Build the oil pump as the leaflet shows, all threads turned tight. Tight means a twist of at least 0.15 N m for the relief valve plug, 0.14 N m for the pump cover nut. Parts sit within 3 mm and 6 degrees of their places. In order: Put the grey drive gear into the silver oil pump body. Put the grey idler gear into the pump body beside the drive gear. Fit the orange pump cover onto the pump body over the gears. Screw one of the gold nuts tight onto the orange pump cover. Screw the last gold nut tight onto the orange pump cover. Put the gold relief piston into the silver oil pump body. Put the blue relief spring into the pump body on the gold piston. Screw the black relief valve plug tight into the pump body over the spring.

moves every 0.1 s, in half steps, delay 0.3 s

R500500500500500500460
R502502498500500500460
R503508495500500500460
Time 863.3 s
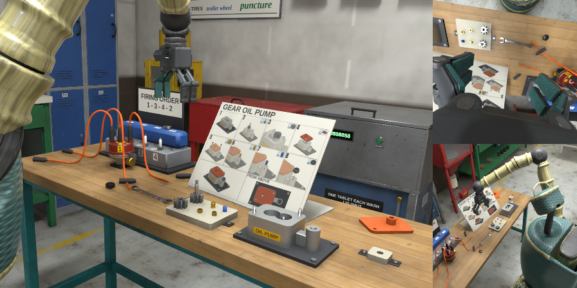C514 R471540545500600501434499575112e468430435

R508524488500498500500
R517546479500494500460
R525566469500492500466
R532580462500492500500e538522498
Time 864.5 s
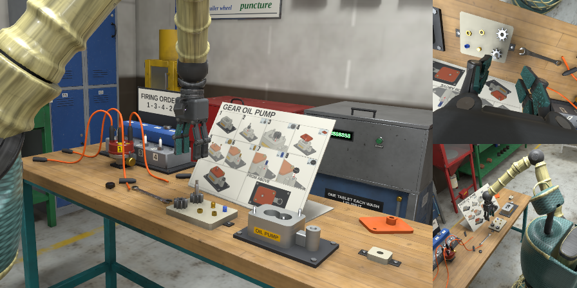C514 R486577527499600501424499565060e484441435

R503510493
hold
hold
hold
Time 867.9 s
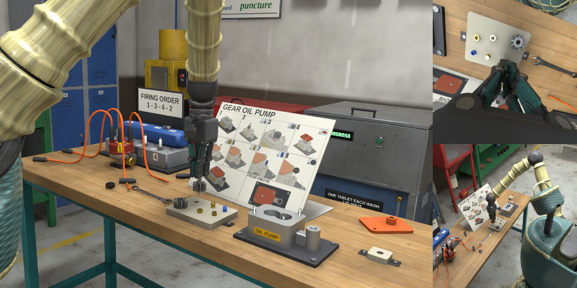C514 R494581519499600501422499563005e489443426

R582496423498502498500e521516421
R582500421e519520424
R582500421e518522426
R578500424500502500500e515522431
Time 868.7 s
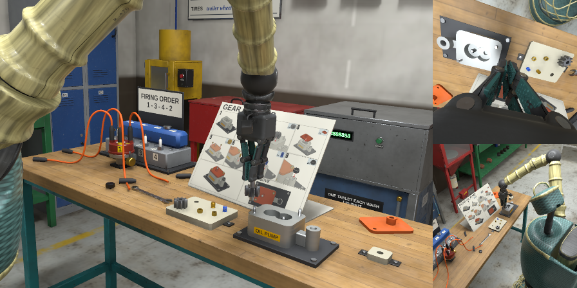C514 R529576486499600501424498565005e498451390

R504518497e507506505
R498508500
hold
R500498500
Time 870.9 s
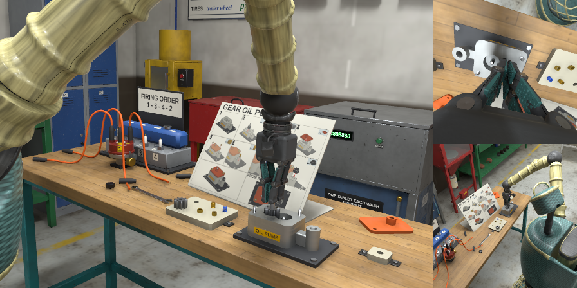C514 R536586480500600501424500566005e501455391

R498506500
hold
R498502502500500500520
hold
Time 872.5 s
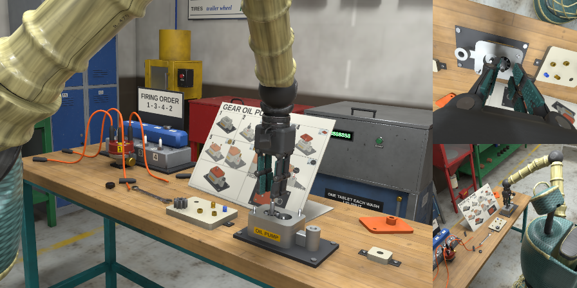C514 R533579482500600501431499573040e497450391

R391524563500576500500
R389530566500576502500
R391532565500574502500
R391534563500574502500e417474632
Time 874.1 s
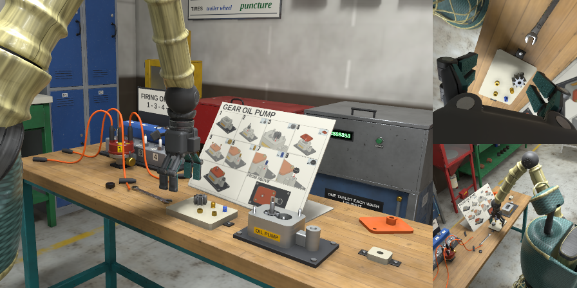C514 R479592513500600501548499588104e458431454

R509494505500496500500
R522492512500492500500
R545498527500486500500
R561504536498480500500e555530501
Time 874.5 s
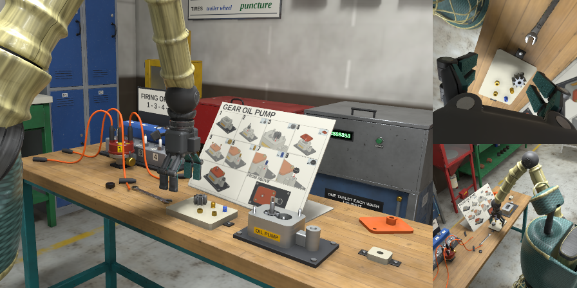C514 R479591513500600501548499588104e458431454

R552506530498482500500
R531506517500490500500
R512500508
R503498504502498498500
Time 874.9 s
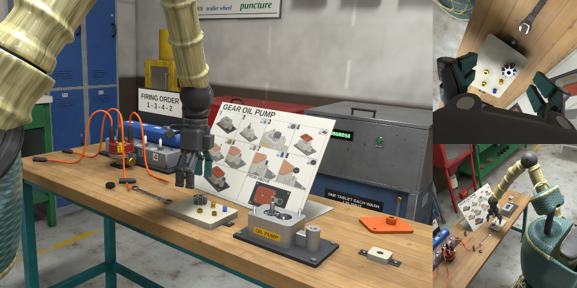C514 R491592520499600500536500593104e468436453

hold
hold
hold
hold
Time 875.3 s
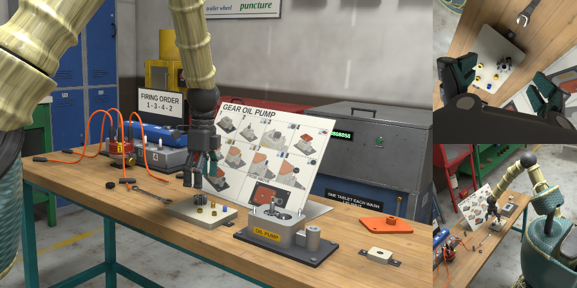C514 R492592521500600501534499594104e469437453

R500506500500500500460
R500516500500502500460
R500530500500502500460
R500538500500502500461
R500532500
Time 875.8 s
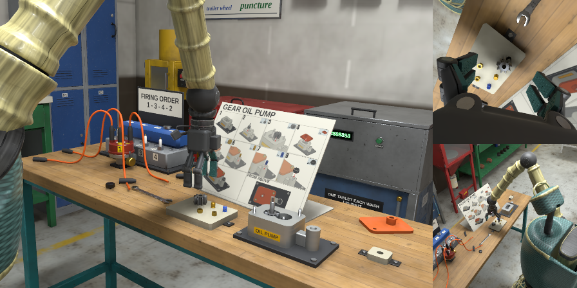C514 R492592521500600501534499594103e469437453

R500518502
R498508500
hold
hold
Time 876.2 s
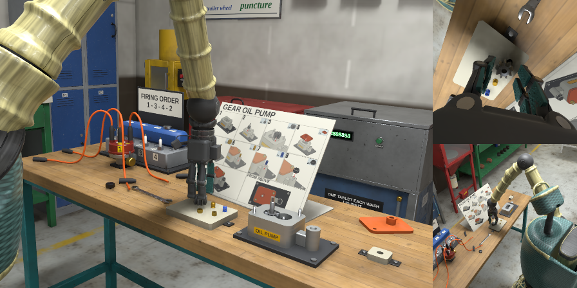C514 R493599521500600501535499593048e470441459

R500498500500500500476
R500500500
hold
hold
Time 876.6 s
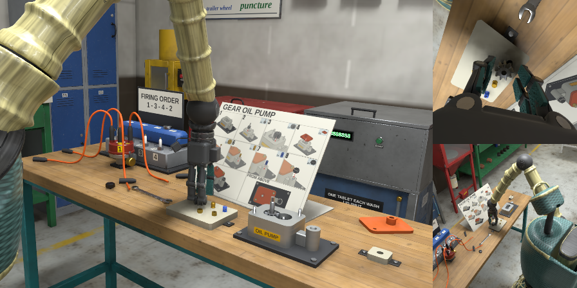C514 R492600521500600501535499594048e470441459

hold
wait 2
R500494500
R503482495
R519456482e504478453
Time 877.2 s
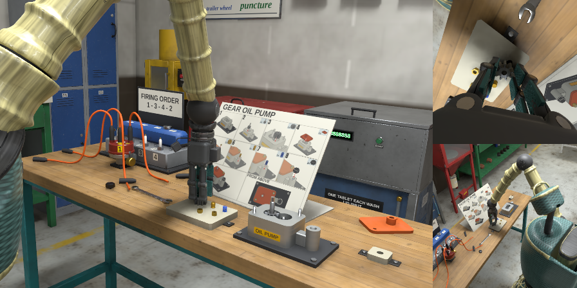C514 R492600521500600501535499594032e470441459

R539430465500502500500e507468422
R563412443500504500500e508464393
R581406425500504500500e510468379
R589414418498504500500e512476380
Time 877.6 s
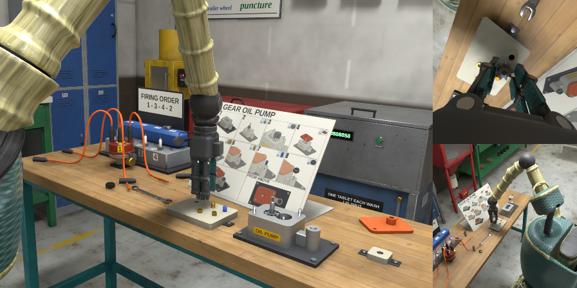C514 R495594518500600501536499593032e470439454

R591430415498506500500e514486394
R593456415e519498411
R593480415498504500500e526510429
R593496417498506498500e530516440
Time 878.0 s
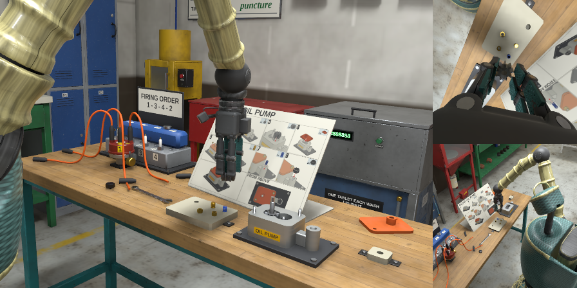C514 R516573500500600501539499592032e474431424

R588506420
R570524435500504498500
R549544455
R529562477e536530510
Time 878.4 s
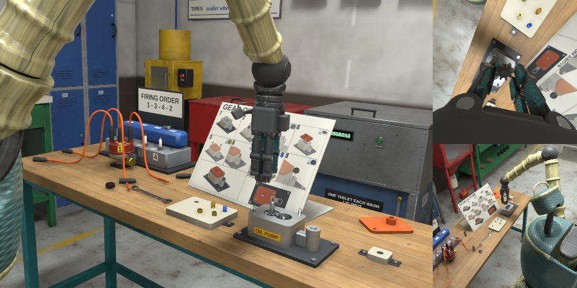C514 R536571482500600501542499591032e481435408

R511568492e534528523
R502550500e522520525
R498524502e511510514
R496508501
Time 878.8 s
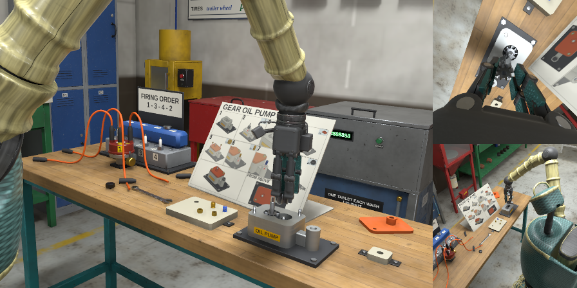C514 R543583475500600501543499590032e488441409

R498502500
hold
R500500500
hold
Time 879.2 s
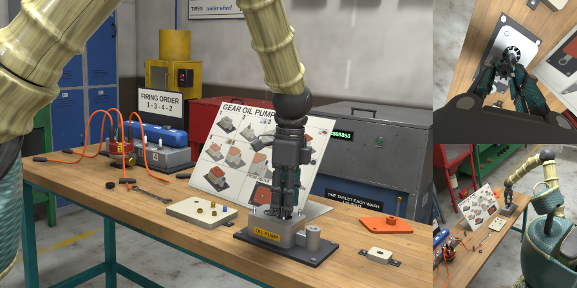C514 R543587475500600501543499590032e490442411

hold
R500500500
R500502500
R500504500
R500506500
R500508500
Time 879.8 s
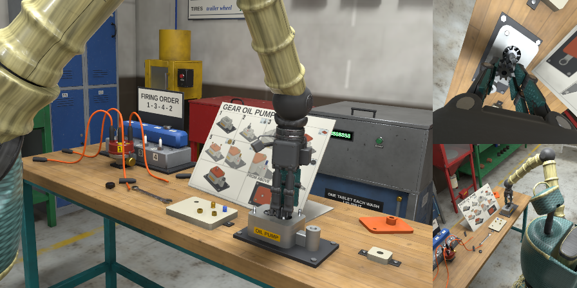C514 R543587475500600501543499590032e490442411

R498510500
R498510500
R500510500
R500508502
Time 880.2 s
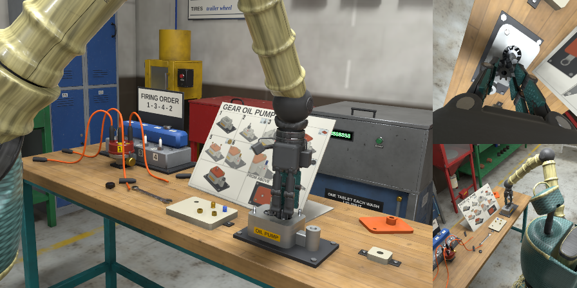C514 R543589475500600501543499590032e491443412

R500508502
R500506500
R500504500
R500502500500500500510
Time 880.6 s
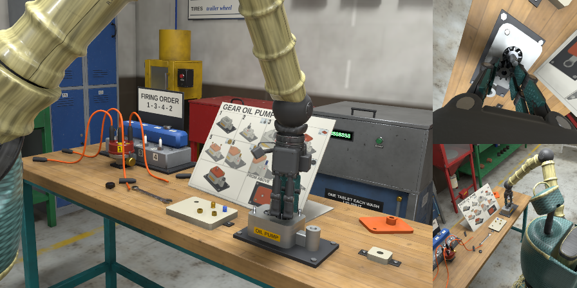C514 R543591475500600501543499590032e492444413

R500502500500500500507
hold
R498500500
hold
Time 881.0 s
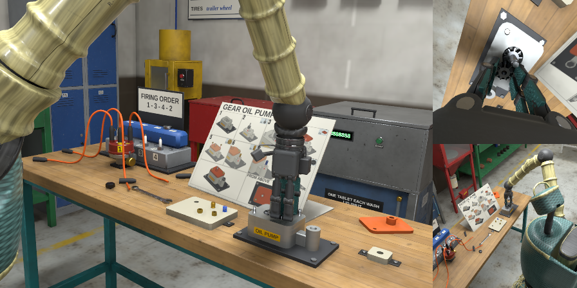C514 R543592475500600501543499590039e492444413

hold
R498492500
R498482500
R500460500
R504440501e479480469
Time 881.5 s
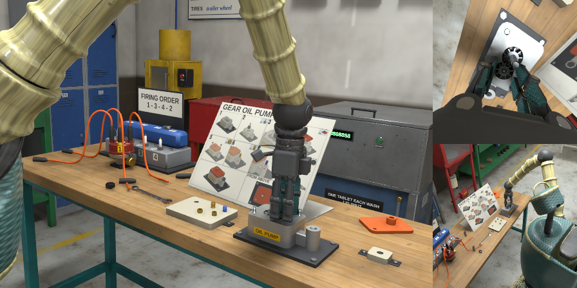C514 R543593475500600501543499590040e492444413

R519430503500492500500e485486462
R539436503500480500516e501500461
R571458510498466500500e531528466
R596482516498456500500
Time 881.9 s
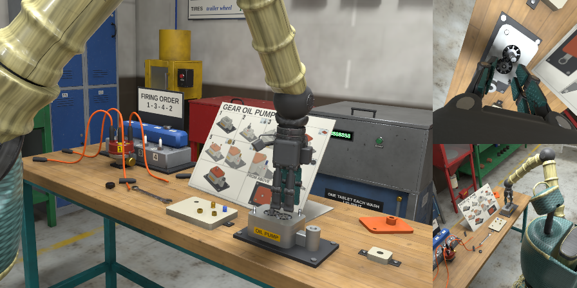C514 R544583475500600501543499591040e488441408

R611500522500448500500
R614510525500444500500
R613520529500444500500e575584512
R614532535500444498500e573592522
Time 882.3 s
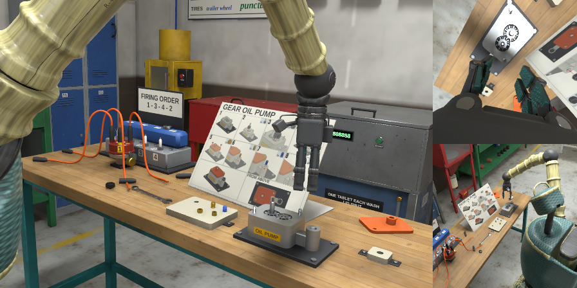C514 R561575478500600500516500599056e498450402

R610542540502444498500
R609546544502444498500
R606544549502444498500
R604546553500444498500
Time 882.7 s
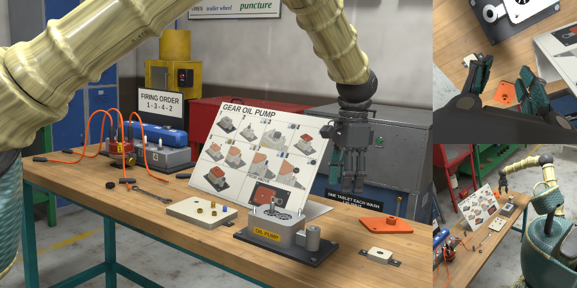C514 R585580485499600500474500597056e514470408

R594544553500450498500
R577538550502458498500
R550522534501472496500
R524510520501484496500e510536521
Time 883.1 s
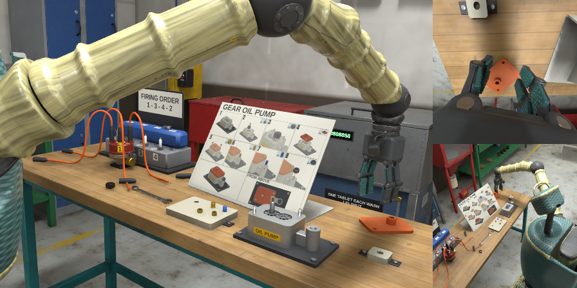C514 R606588493499600500441499581056e522486419

R508502509
R503502504
hold
hold
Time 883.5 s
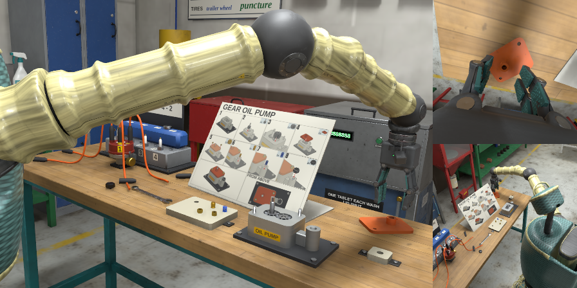C514 R618593500500600500425500566056e526501430

hold
hold
R498504500500500500479
R498510500
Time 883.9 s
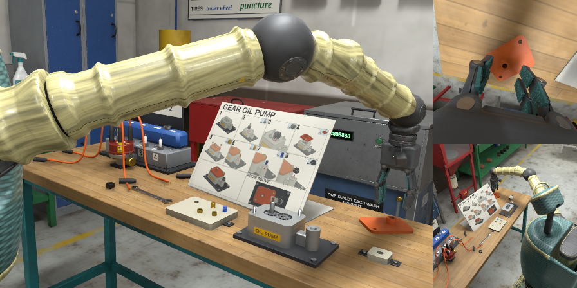C514 R618594501500600501424500565056e527502430

R498524502
R500538502
R500548502
R500544502
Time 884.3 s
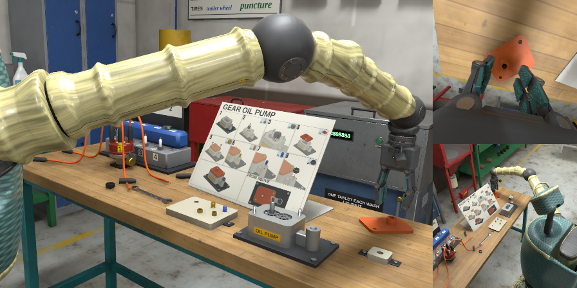C514 R618595501500600501424500565042e527502430

R498528500
R498512500
R498502502
hold
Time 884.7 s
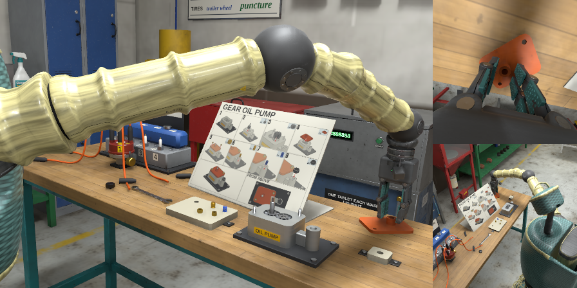C514 R619604501500600501424500565035e528507432

R498500500500498500473
hold
R498498500500500500500
hold
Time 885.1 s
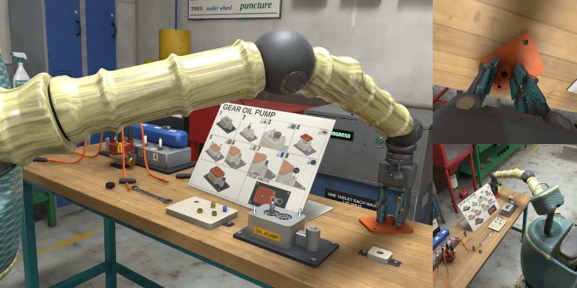C514 R618606501500600501424500565035e528508432

hold
R500498500
hold
hold
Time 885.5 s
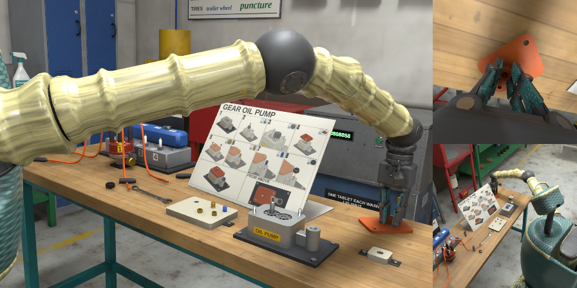C514 R618606501500600501424500565019e528508432

hold
R496492499500498500500
R489480494500492500500
R470454479500474500500
R447430460500452500500
R422412446500430500500e482414385
R405406441500416502500e475418368
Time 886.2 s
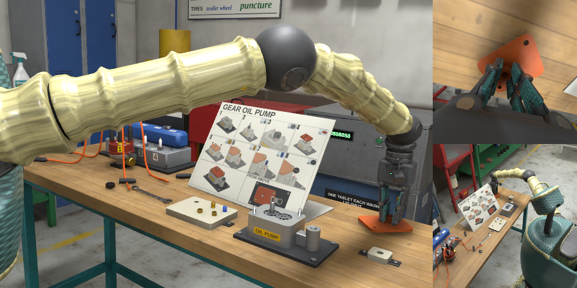C514 R616602499500600501418500558019e527502427

R397416444498408502500e472436373
R390432450498404502500e471454379
R387456458499404504500e475474391
R384476465499402504500e479490402
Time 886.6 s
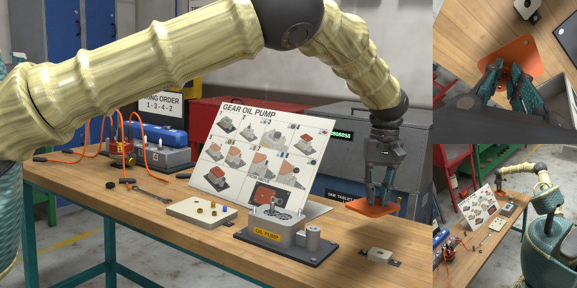C514 R597584487502600501400502502019e522485401

R382492473498402502500e483502414
R379498482498404502500e485508425
R377498493498404502500e490512439
R378498500498404502500e492512453
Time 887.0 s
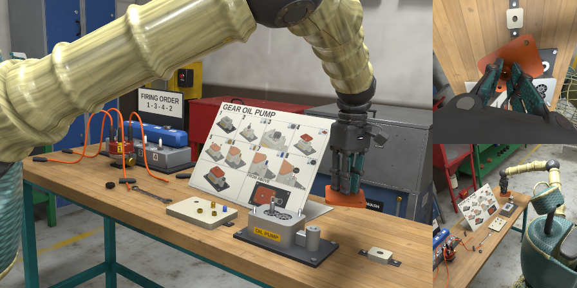C514 R572578479501600501424502435019e517481379

R385498505498410502500e494510466
R398498509500422502500e497508480
R429502510500446502500e499504492
R463504506498472502500e502504500
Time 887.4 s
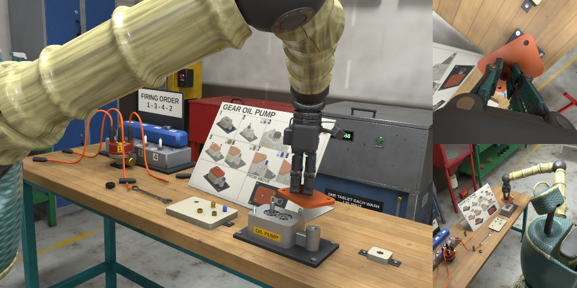C514 R547578479501600501484501401019e515483368

R484502503498488500500
R494502501500496500500
hold
hold
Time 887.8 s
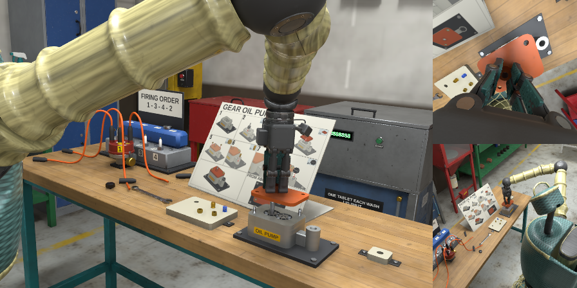C514 R537579480500600501510501401019e515484367

R498498502
hold
hold
hold
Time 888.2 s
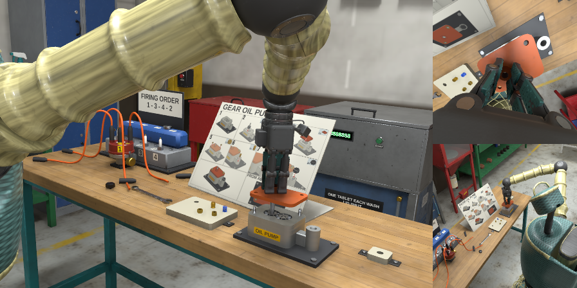C514 R537579480500600501511501401019e515484367

hold
R498500498
R498504498
R500506500
R500508500
R498508500
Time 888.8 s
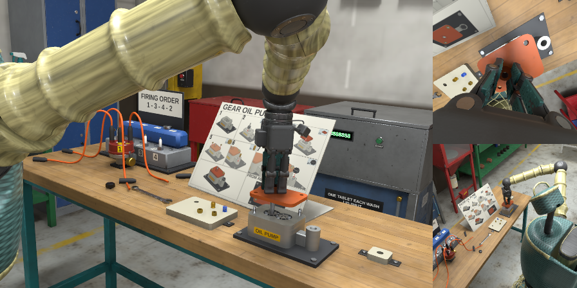C514 R536579480500600501511501401019e515484367

R498508500
R498508500
R498508500
R500508500
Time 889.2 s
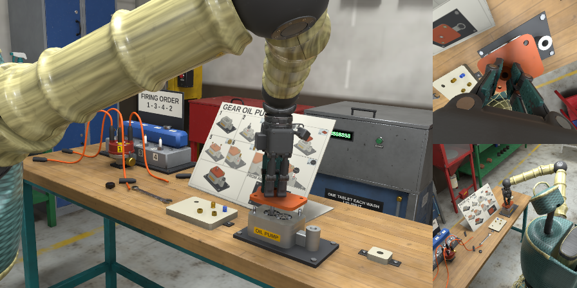C514 R536581480500600501511501401019e515485367

R500506500
R498506502
R498508502
R498508500
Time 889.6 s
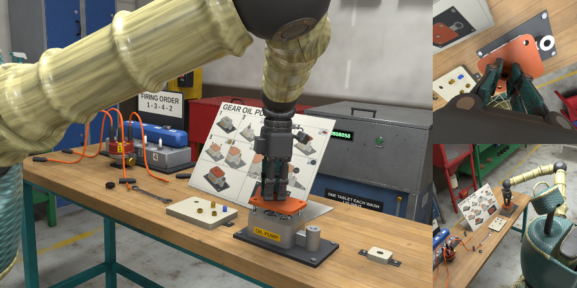C514 R537584480500600501511501401019e516485368

R498508500
R498508500
R500508500
R500508500
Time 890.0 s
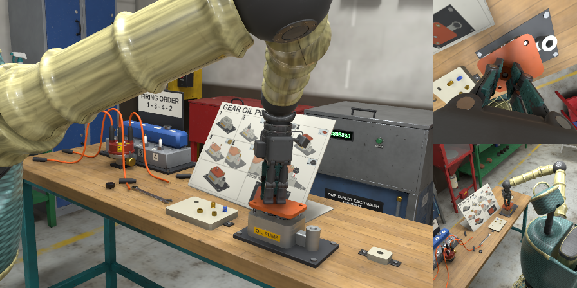C514 R536586480500600501511501401019e516486368

R498508500
R498508500
R498506500
R500502500
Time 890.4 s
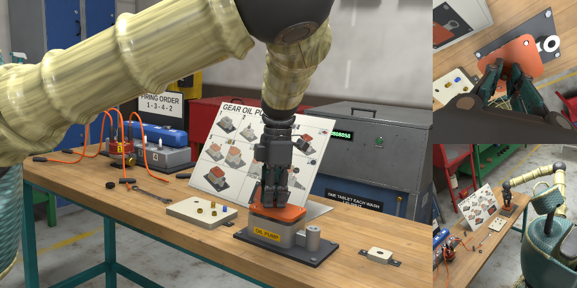C514 R536588480500600501511501401019e517486369

R500502500500500500511
hold
R498500500
hold
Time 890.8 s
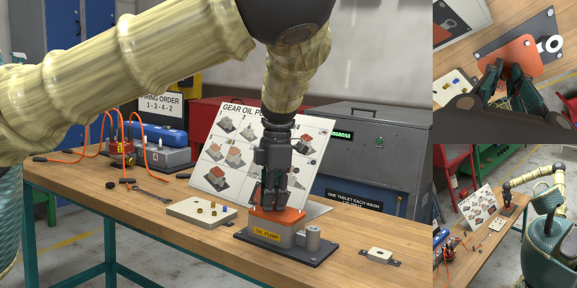C514 R536590480500600501511501401019e517487369

hold
hold
R500492500
R498482502
R498464502e494496491
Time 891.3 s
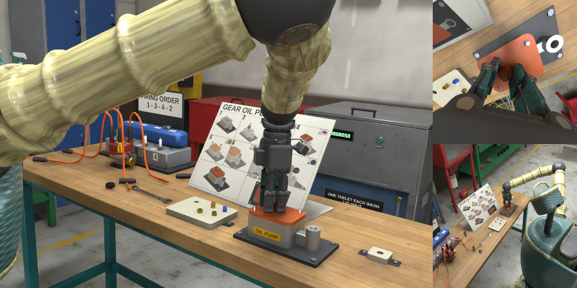C514 R536590480500600501511501401030e517487369

R496450503500498500500e492492487
R483452509500490500500e491486497
R465468522500478500510e496484511
R440494539500462500500e503486532
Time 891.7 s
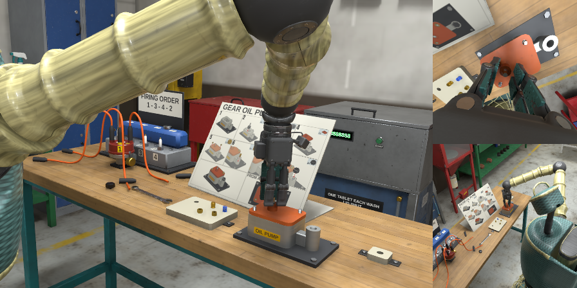C514 R536584480500600501511501401030e516486368

R418518553500446500500e511490551
R408540558500440500500e518496568
R405556559500438500500e522502579
R412560554500442500500e520506580
